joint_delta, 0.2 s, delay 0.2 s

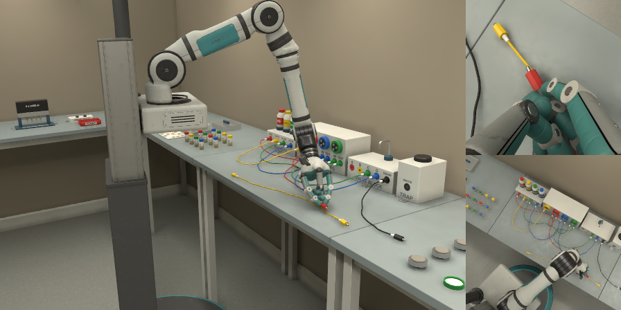R joints 8 59 108 -78 41 -21, 500 -224 26, -4 -64 -77, 6 77 -64, 20, tips 0 29 93, 9 -4 147, -4 -9 131, 7 -13 112, -10 -3 147. Torso joints 767. Base. Camera -125 -1477 578, 25 93 -27, 96 -27 -3

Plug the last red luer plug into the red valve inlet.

R500504495500500500503t500498505i493500496m497498496r503499494l507501496 B500500500
